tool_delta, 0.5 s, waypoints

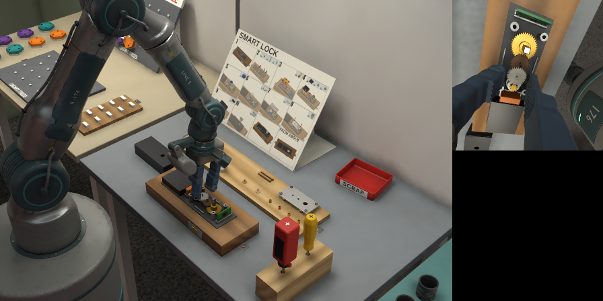R -82 1068 1220, -10 99 -9, -74 -13 -66, 34. Camera 1158, 0 61 80, 100 1 0

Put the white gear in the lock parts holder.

R500496520500500500500
